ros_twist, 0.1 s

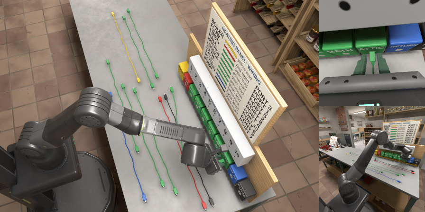R 742 -335 97, 61 -1 -79, -1 -100 0, 26. Base. Camera 376 -622 1178, 18 49 -85, 94 -35 0

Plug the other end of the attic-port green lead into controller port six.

twist: {linear: {x: -0.061, y: 0.003, z: 0.075}, angular: {x: 0.00, y: 0.00, z: 0.00}}
gripper: {position: 0.026}
cmd_vel: {linear: {x: 0.000, y: 0.000}, angular: {z: 0.00}}
